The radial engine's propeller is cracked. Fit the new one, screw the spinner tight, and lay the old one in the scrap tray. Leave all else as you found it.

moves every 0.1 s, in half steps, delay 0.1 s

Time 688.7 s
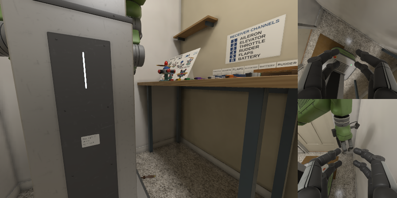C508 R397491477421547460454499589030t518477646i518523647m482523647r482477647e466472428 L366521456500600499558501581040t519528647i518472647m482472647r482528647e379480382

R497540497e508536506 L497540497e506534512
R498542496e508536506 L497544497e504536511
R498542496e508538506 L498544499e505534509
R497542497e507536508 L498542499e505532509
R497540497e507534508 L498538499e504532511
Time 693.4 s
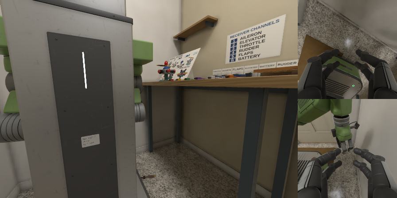C508 R397562477421547460454499589030t518477646i518523647m482523647r482477647e466544428 L366592456500600499558501581040t519528647i518472647m482472647r482528647e380552382

R500532497e505530504 L498534499e504526508
R497534497e505530504 L498532499e504526508
R497534497e505530504 L498534499e505524507
R498534499e505528504 L500534500e505524507
R498532499e505528504 L501534498e505524507
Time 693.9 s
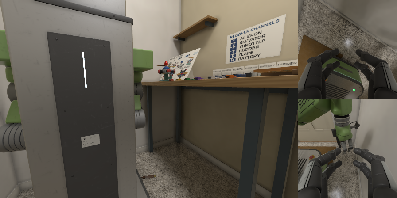C508 R396570477421547460454499589030t518477646i518523647m482523647r482477647e466552428 L366601456500600499558501581040t519528647i518472647m482472647r482528647e380560382

R498532499e505530504 L500534497e505526507
R498532496e505530504 L498534499e505526507
R500532497e505530504 L498532499e504524508
R498532499e505528504 L498532499e504524508
R498532499e505528504 L498532499e505524507
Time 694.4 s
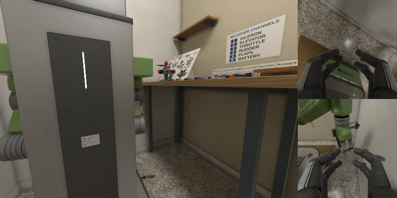C508 R397579477421547460454499589030t518477646i518523647m482523647r482477647e466562428 L366610456500600499558501581040t519528647i518472647m482472647r482528647e380570382

R497532497e505528504 L500532500e505524507
R498530499e505528504 L500530500e504524508
R498532499e505530504 L498532499e503524505
R498530499e505530504 L498532499e503524505
R498532499e505528504 L500532497e505524507
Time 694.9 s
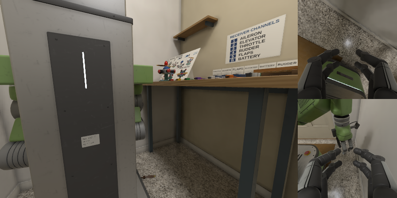C508 R397586477421547460454499589030t518477646i518523647m482523647r482477647e466568428 L366617456500600499558501581040t519528647i518472647m482472647r482528647e380576382

R500532497e505528504 L501532498e503524505
R500532497e506528502 L500534500e503524505
R498530499e505528504 L498532499e504524508
R498532499e505528504 L498532499e504524508
R497530497e505530504 L498532499e504522508
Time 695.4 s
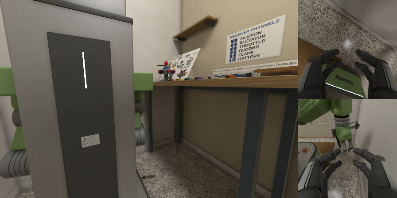C508 R397594477421547460454499589030t518477646i518523647m482523647r482477647e466576428 L366625456500600499558501581040t519528647i518472647m482472647r482528647e380584382

R497532497e503530503 L498532499e502522507
R498530499e505528504 L500530500e503522505
R500530497e505526504 L500530500e504522508
R500526497e505526504 L500528500e502520507
R498522499e503524505 L498522499e503516505
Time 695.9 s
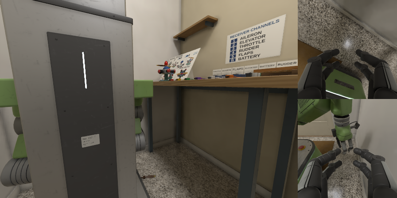C508 R397603477421547460454499589030t518477646i518523647m482523647r482477647e466585428 L366633456500600499558501581040t519528647i518472647m482472647r482528647e380593383

R498512499e503518505 L500514497e502510507
R498506499 Le503500505
Re505502504 Le502496507
hold
hold
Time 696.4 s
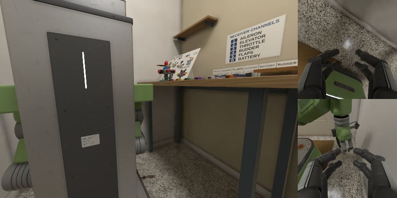C508 R396604477421547460454499589030t518477646i518523647m482523647r482477647e466587428 L366635455500600499558501581040t519528647i518472647m482472647r482528647e380595383

hold
R511512506500502500500
R526524516500504500500e512518504 Le503492505
R545538527500508500500e516516505
R559548535500510500500e521512506
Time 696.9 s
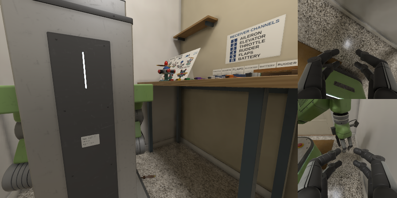C508 R399607478421547461456499590030t518477646i518523647m482523647r482477647e467589429 L366635455500600499558501581040t519528647i518472647m482472647r482528647e380595383

R571556537501512498500e522514508 Le502492507
R575562535501514498500
R577562532501514498500
R580562529500512500500
R582562523500512500500
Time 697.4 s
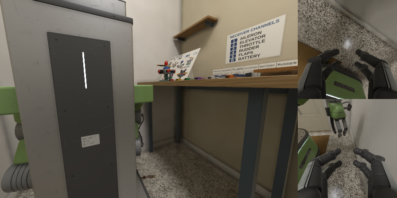C508 R418621488417547470466499594030t518477646i518523647m482523647r482477647e472593429 L366635455500600499558501581040t519528647i518472647m482472647r482528647e380595382

R583562516501512498500
R582564507500512497500
R584564501500512497500
R583564496501512498500
R581564489501512498500
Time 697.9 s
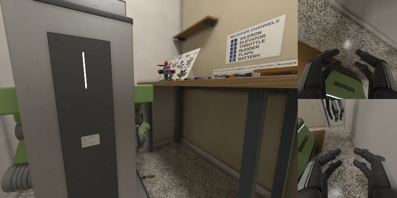C508 R440637492414546479476500597030t518477646i518523647m482523647r482477647e478597429 L366635455500600499558501581040t519528647i518472647m482472647r482528647e380595382

R580566480500510497500
R578568473500510497500
R575568468501510498500
R573568461501510498500
R568566455498508499500
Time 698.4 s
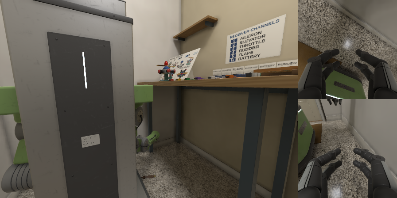C508 R462655487412547488487499599030t518477646i518523647m482523647r482477647e484602427 L366635455500600499558501581040t519528647i518472647m482472647r482528647e380595382

R564568449498506499500
R558566444500506497500
R552566436500504497500
R544562436
R538556438500496497500e531508507
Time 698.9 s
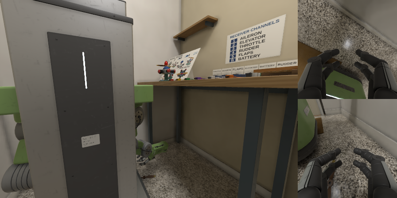C508 R478672474412546494493500600030t518477646i518523647m482523647r482477647e488608423 L366635455500600499558501581040t519528647i518472647m482472647r482528647e380595383

R526544449e530500511
R517530460501496498500e524506509
R510520472e515512507
R507512482498498499500e513512506 Le503492505
R504508488498498499500e515506510
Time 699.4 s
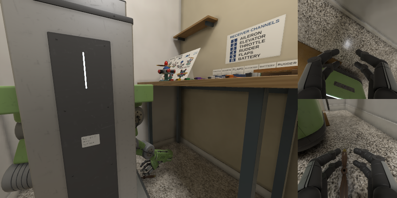C508 R485683461412546492491499600030t518477646i518523647m482523647r482477647e492610423 L366635455500600499558501581040t519528647i518472647m482472647r482528647e380595382

R503504493
R501502496
hold
hold
hold
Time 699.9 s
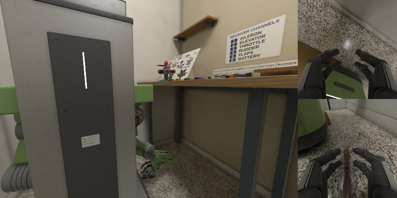C508 R486685460412547491490500600030t518477646i518523647m482523647r482477647e493610423 L366635455500600499558501581040t519528647i518472647m482472647r482528647e380594382

R498498499
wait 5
R497496497
R494494498
R494496498
hold
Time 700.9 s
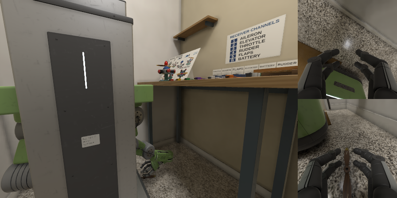C508 R485684460412547491490500600030t518477646i518523647m482523647r482477647e492609422 L366635455500600499558501581040t519528647i518472647m482472647r482528647e380594382

hold
R500514497
R501528496
R501534496
R501532496501498498500
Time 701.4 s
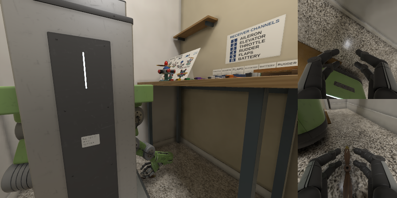C508 R486688460412546491490500600030t518477646i518523647m482523647r482477647e493611423 L366635455500600499558501581040t519528647i518472647m482472647r482528647e380595382

R498528496
R498520496
R498510499
hold
hold
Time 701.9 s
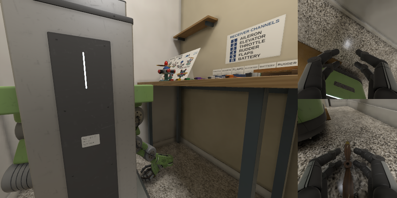C508 R486693459412547491489500599030t518477646i518523647m482523647r482477647e495614425 L366635455500600499558501581040t519528647i518472647m482472647r482528647e380594382

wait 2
Rt500502500i500497500m500497500r500503500
Rt500505500i500495500m500495500r500505500
Ri500495500m500495500r500505500
Rt500505500i500495500m500495500r500505500
Rt500505500i500495500m500495500r500505500
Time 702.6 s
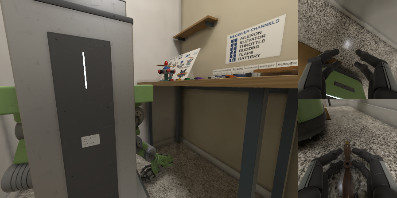C508 R486693459412547491489500599021t518482646i518519647m482518647r482482647e495614425 L366635455500600499558501581040t519528647i518472647m482472647r482528647e380594382

Rt500505500i500495500m500495500r500505500
Rt500505500i500494500m500500499r500500499
Rt500505500i500494500m500500499r500500499
Rt500505500i500494500
Rt500505500i500494500
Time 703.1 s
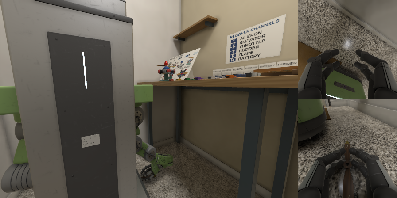C508 R486693459412547491489500599004t518490646i518510647m482518647r482482647e495614424 L366635455500600499558501581040t519528647i518472647m482472647r482528647e380594382

Rt500505500i500494500
Rt500501500i500498499m500499500r500501500
Rt500502498i500494497m500494498r500506498
Rt500506496i500490494m500489496r500511496
Rt500508496i500488494m500487495r500514495
Rt500502500i500496499m500498500r500502500
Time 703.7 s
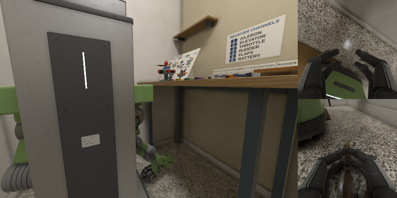C508 R486693459412547491489500599000t518493646i518506646m482514645r482486645e495614425 L366635455500600499558501581040t519528647i518472647m482472647r482528647e380594382

Rt500502500i500497499
hold
Rt500503499i500495498m500499500r500501500
hold
Rt500504499
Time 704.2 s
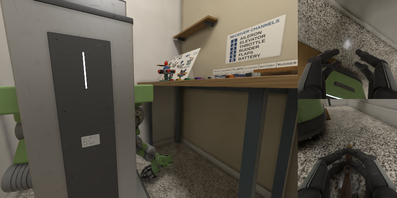C508 R486693459412547491489500599000t518493646i518506646m482512645r482488645e495614424 L366635455500600499558501581040t519528647i518472647m482472647r482528647e380594382

Rt500503498
Rm500498499
hold
Rt500503499
hold
Rt500498500i500501499m500502500r500498500
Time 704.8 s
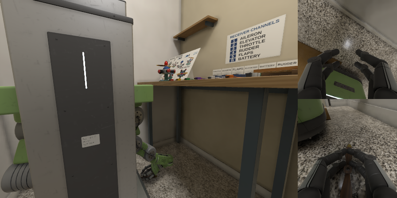C508 R486693459412547491489500599000t518493646i518506646m482511645r482489645e495614425 L366635455500600499558501581040t519528647i518472647m482472647r482528647e380594382

R500496497t500489500i500511500m500507501r500493501
Rt500484500i500517500m500511501r500489501
R498494499i500516501
Rm500506501
R498496499500502500500i500503500
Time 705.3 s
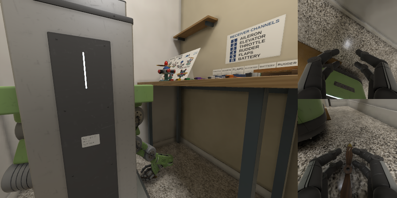C508 R486693459412547491489500599027t518478646i518521647m482521646r482479646e495614424 L366635455500600499558501581040t519528647i518472647m482472647r482528647e380594382

R506498499500506500500
R516498500500510500500
R520498501500512500500
R517500501500512500500
R510500500
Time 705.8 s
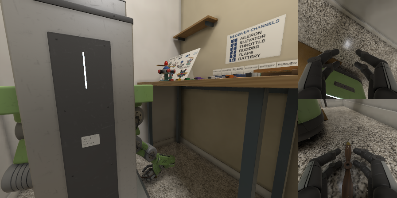C508 R489693460412547497497500600030t518477646i518523646m482523647r482478646e496614424 L366635455500600499558501581040t519528647i518472647m482472647r482528647e380594382

hold
hold
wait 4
R497500497
R497504497
hold
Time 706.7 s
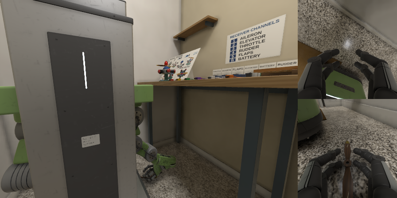C508 R490693460412547499498500600030t518477646i518523646m482523647r482478646e497614423 L366635455500600499558501581040t519528647i518472647m482472647r482528647e380594382

hold
hold
Rt500504500i500495500m500495500r500504500
hold
Rt500504500m500494500r500504500
Rt500504500i500495500m500494500r500505500
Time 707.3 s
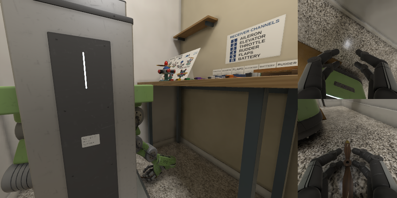C508 R490694460412547499499500600022t518480646i518519646m482519647r482481646e497614424 L366635455500600499558501581040t519528647i518472647m482472647r482528647e380594382

Rt500504500i500495500m500494499
Rt500504500m500499499r500499500
Rt500504500i500495500r500499499
Rt500504500i500495500
Rt500504500i500495500
